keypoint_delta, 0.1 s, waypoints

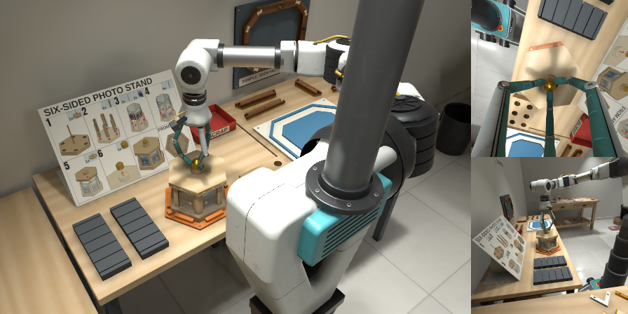R -86 778 901, 0 100 0, -44 0 90, 21, tips 0 -17 198, 16 8 199, -14 9 199. Camera 937, 2 64 77, 100 -3 0

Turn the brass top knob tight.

R500499500469499513529499486t500522492i469483485m530482485
